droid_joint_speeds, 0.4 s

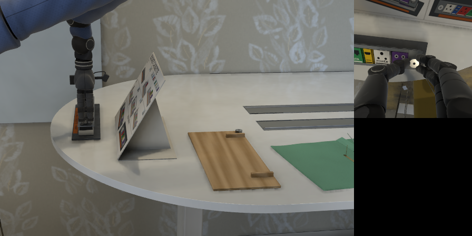R joints 114 12 -112 130 -63 8 -50, 498 51 1124, -1 -1 -100, -25 -97 1, 13, tips 0 -18 176, 15 16 177, -15 17 178. Torso joints 853. Base. Camera 26 -1664 1728, 41 85 -32, 90 -43 2

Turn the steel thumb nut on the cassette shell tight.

[-0.08, 0.05, 0.08, 0.00, -0.08, -0.01, 1.76, 1.00, 0.000, -0.007, 0.003, 0.000, 0.005, 0.002, 0.000, 0.006, 0.002, 0.001, 0.000, 0.000, 0.000]
